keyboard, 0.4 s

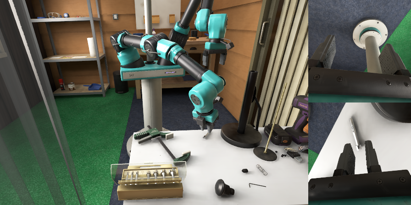R 228 436 661, 25 94 21, 73 -5 -68, 23. L 308 196 909, 0 100 0, -99 0 -16, 84. Camera 496, -1 42 91, 100 3 0

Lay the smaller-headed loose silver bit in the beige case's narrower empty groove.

R> f5
